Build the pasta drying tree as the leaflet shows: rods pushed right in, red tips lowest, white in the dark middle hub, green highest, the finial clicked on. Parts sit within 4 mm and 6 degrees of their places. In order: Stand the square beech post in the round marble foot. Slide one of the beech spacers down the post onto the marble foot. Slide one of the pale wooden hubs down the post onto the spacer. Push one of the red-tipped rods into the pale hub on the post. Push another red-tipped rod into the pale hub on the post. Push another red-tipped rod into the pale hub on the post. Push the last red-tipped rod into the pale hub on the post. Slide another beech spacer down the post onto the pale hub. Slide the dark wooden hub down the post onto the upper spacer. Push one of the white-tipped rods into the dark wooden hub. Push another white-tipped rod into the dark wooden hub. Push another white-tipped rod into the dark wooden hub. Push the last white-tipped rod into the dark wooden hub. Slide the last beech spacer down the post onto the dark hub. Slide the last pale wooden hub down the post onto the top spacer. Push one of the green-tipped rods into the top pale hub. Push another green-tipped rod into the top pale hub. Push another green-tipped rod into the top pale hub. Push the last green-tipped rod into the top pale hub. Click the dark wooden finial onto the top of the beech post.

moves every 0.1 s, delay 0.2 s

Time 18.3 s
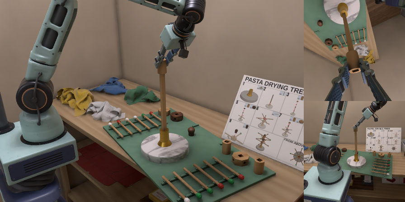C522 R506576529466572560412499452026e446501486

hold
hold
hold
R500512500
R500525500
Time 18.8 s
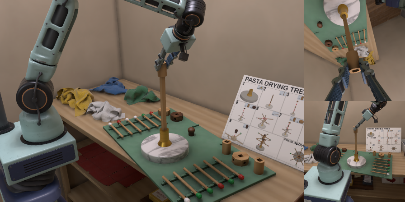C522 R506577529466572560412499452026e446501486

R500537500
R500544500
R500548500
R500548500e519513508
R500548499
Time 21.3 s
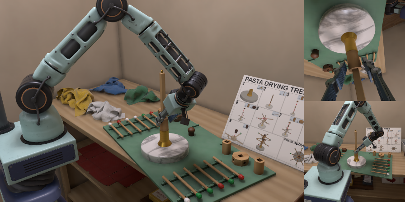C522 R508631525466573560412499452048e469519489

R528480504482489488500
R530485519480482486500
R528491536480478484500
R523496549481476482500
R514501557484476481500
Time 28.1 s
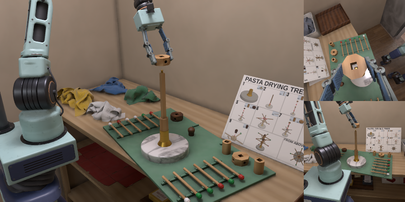C522 R505570530526584452412500452059e411502519

R500521502
R500517501
R500515499
R500513500
R500508500
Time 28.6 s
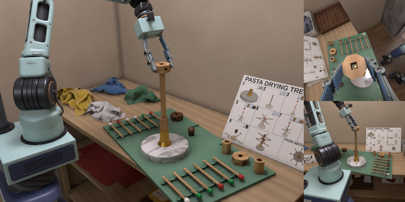C522 R505579530526584452412500452059e411503522

hold
hold
hold
hold
hold
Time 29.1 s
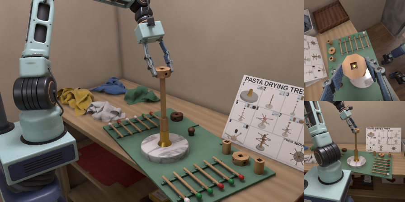C522 R505582530526584452412501452059e412504523

R500511500
R500523500
R500535501
R499543501
R499547500500499500500
R500545500
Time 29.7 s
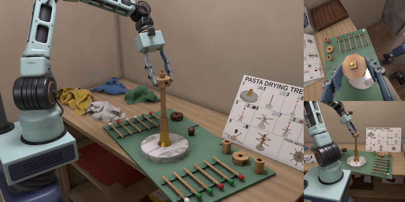C522 R505597530526583451412500453059e413507528

R500545500
R499545500
R499539500
R499531501
R500520500
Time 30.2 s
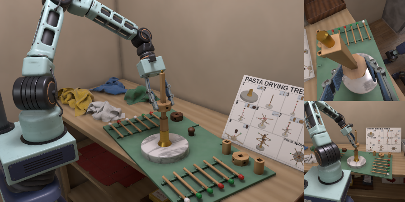C522 R505621530526583451412500452059e416516538

R500511500
R500505500
hold
hold
R500502500500500500519
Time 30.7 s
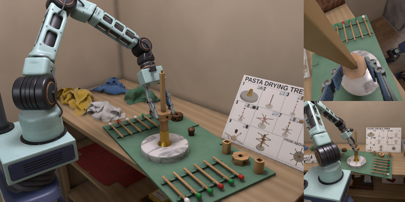C522 R505627530527583452412500452059e418519541

hold
hold
hold
hold
hold
R498494504
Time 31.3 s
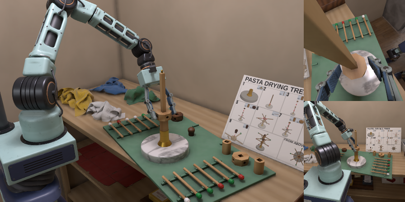C522 R505627530527583452412500452078e418519541

R495485509
R493484515501500501500
R492492521503500502500
R491505532505500503500
R491518546507500504500
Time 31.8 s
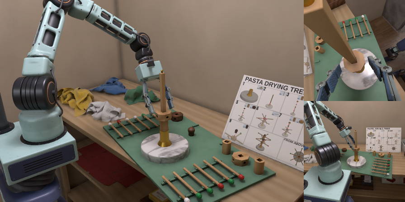C522 R502622536526585454412500452078e415517539

R493526554509500505500
R495529559510500506500
R497529559510500505460
R499529559510500505460
R500528559509500505460
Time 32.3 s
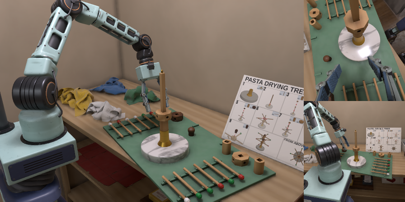C522 R499635565518593467412500452077e422527547

R501528559509500505460
R500528558510499505500
R500526553510499504500
R499523540508500503500
R499519522506500502500
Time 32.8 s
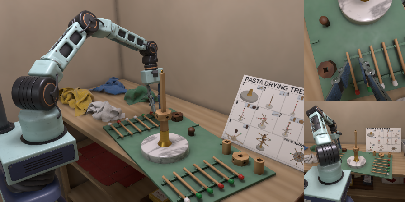C522 R499650596509598482412499452028e434545554

R501513509504500501500
R501505502
hold
hold
hold
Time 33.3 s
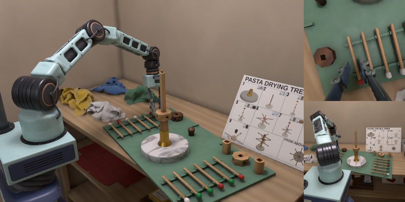C522 R499655602507599487412500452028e437550555

hold
R500511500
R500522499
R501523499500500501500
R501516500501500501472
R500509500
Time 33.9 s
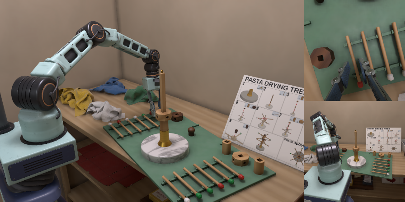C522 R499662602507599487412500452028e438554556

hold
R500500500
hold
hold
R500498500
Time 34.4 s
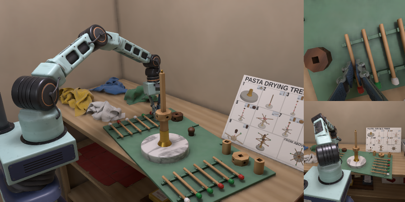C522 R499665602506599488412499452008e439555556

R500487499
R499475495
R495463481
R492459466
R489460454499500500500e478448479
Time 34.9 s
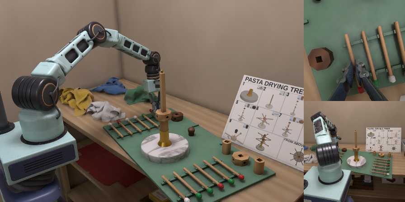C522 R499657600506599488412500452008e436546554

R488466448
R487467448
R487465449
R488464453
R491469462
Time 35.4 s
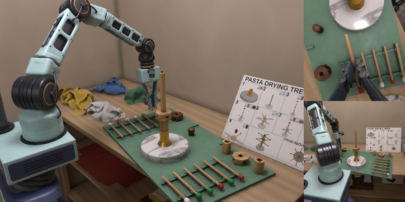C522 R492637575507599489412501452008e425518538

R495484473
R499497484
R501502493499500500500
hold
hold
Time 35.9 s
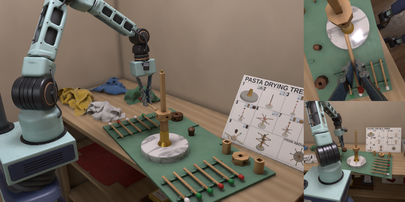C522 R489627559506599488412500452008e422510529

hold
R503499495
R506498489500499500500
R507498488
R506499491
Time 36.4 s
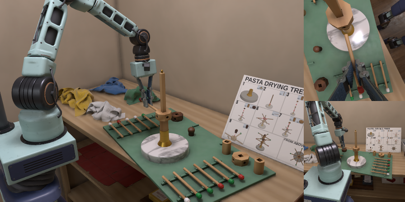C522 R490627557507599488413500451008e422509528

R505500492
R505500491
R506500490
R506500491
R503500495
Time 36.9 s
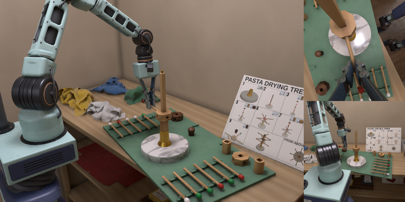C522 R493627552506599488413500451008e424508526

hold
R500500499499500499500
hold
hold
R500500499500500500520
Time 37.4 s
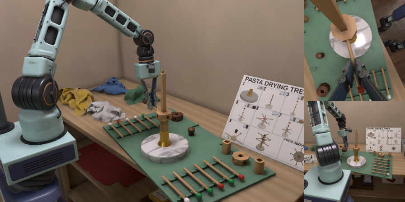C522 R494627551507599488413500451008e424508526

hold
R500500500
hold
R500498501
R499490501
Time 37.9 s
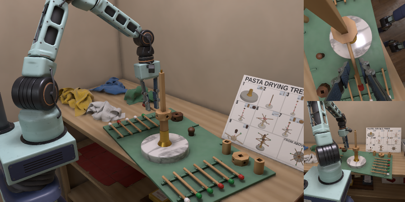C522 R494627550507599488413500451028e424508526

R497482503
R487483510
R476487518
R464493527
R456498532499501500500
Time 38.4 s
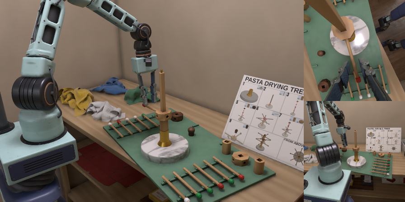C522 R488620555507599488413500451028e419505523

R455515533
R461534532
R469546528
R473551525501500501500
R478552522
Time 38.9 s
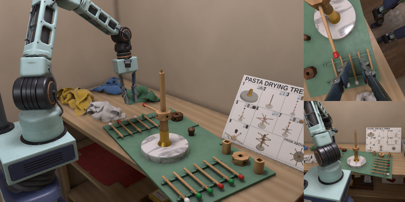C522 R467632572507599486412500452028e411510532

R484549518
R490539511
R496525505
R499512502
hold
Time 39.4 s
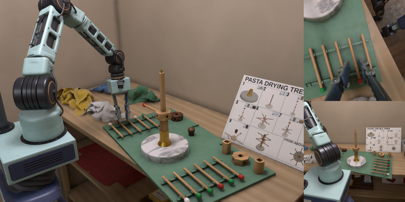C522 R459655580507599487412500452028e410523546

hold
hold
hold
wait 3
R500511499
R500521499
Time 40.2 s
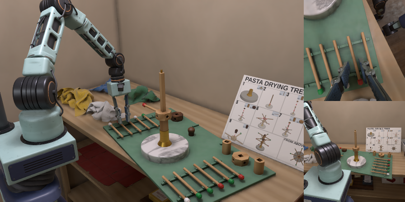C522 R459655580507599487412500452028e411523546

R500523499
R500517500501500500472
R500509500
R500503500500500500500
hold
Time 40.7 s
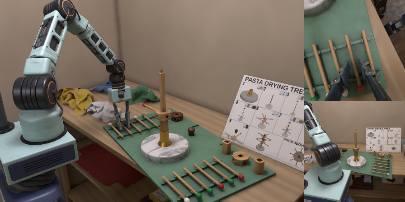C522 R459664580507599488412500452021e413528550

R500500500
hold
R500499500
R500492499500499500500
R500484496500496500500
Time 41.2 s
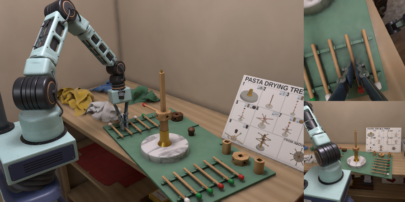C522 R459665580507599488412500452008e413528550

R502479486500486500500
R504477474500476500500
R505472460500468500500
R505468451499463500500
R506466448499463500500
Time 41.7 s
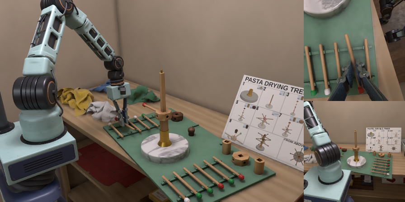C522 R460655571510599491428500430008e413514537

R508466446499463500500
R511467445498464500500
R513469445498465500500
R516471445498466500500
R519475445499468500500
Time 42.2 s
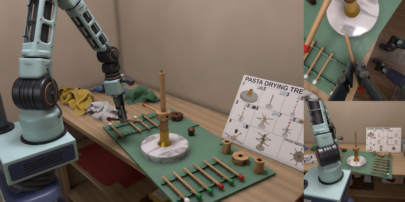C522 R464636542514599500491501400008e416495503

R521480448499470500500
R521487453498473500500
R517497470498483500500
R513505486499493500500
R507505496
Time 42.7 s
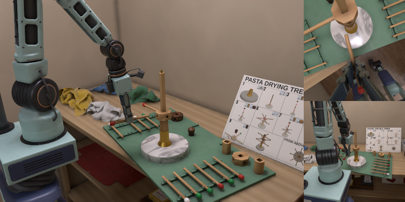C522 R473626515512599508546501411008e413491482

R503502499
hold
hold
R506499503
R511498506500500499500
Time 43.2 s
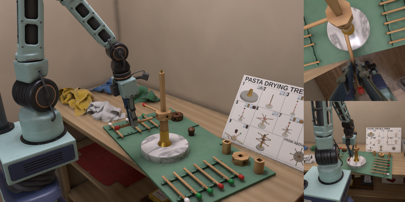C522 R476627513512599507548501413008e415492484

R512499507
R510500506
R509500505
R509500505
R509500505
